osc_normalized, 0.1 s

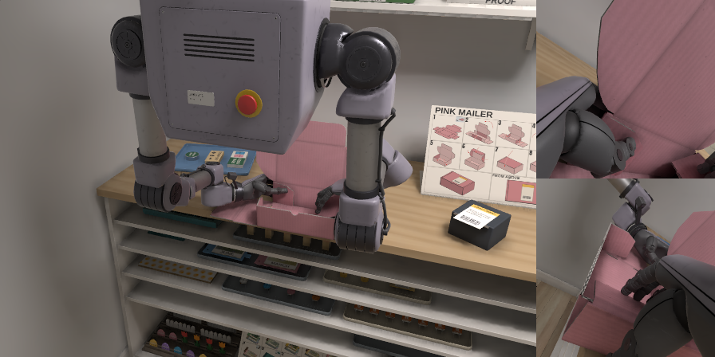R 368 -134 910, -3 20 -98, 16 97 20, 84, tips 15 0 126, 25 97 126, 5 101 125, -16 102 122, -39 98 105. L 451 43 915, 4 -98 -19, -99 -2 -13, 2, tips 17 -48 119, 22 -67 125, 5 -65 124, -12 -62 122, -31 -62 110. Base. Camera -786 -328 1593, 85 29 -44, 33 -94 1

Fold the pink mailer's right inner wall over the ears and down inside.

[0.000, 0.000, -0.006, 0.007, -0.005, 0.027, -0.72, 0.001, 0.010, 0.000, 0.000, 0.000, 0.000, 0.000, -0.008, -0.001, 0.000, 0.000, 0.000, 0.000, 0.000, 0.000, 0.000, 0.000, 0.000, 0.000, 0.000, 0.000, 1.00, 0.000, 0.000, 0.000, 0.000, 0.000, 0.000, 0.000, 0.000, 0.000, 0.000, 0.000, 0.000, 0.000, 0.000, 0.000, 0.000, 0.000, 0.000]
